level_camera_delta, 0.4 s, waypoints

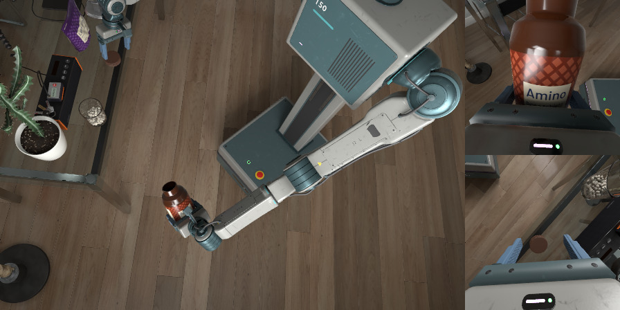R -307 1118 756, -11 97 -22, -71 -23 -67, 86. L -49 1268 198, -47 71 52, 79 7 61, 91. Camera 1987, 10 94 31, 99 -11 0

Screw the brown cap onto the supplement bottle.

R460552533525489490500 L499500500500500500490
